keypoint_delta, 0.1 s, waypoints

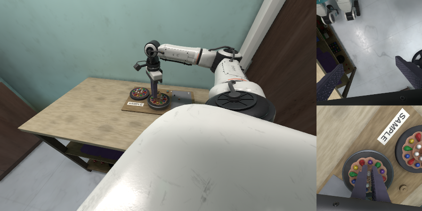R -25 395 518, 0 100 0, -37 0 93, 11. L -453 29 -183, 0 100 0, -49 0 -87, 128. Base. Head -61 43. Camera 484, 0 68 73, 100 0 0

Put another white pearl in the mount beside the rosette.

R500508501499500504502500496 L500500500 B500500500 E501500
